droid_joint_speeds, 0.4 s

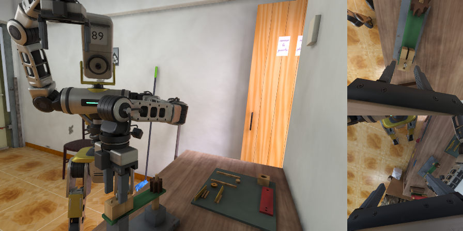R joints 156 3 -113 55 154 -115 53, 341 -25 1410, 0 0 -100, 0 100 0, 110. L joints 89 25 -80 67 85 -98 -6, 554 150 1041, 0 0 -100, 75 66 0, 49. Torso joints 458. Base. Camera 989 213 1311, -97 16 -17, 16 99 5

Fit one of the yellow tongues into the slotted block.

[0.00, 0.00, 0.00, 0.01, 0.00, 0.00, 0.00, 0.00, 0.12, 0.51, 0.05, 0.57, 0.17, -0.18, 0.14, 0.62, 0.001, 0.000, 0.000, 0.000]
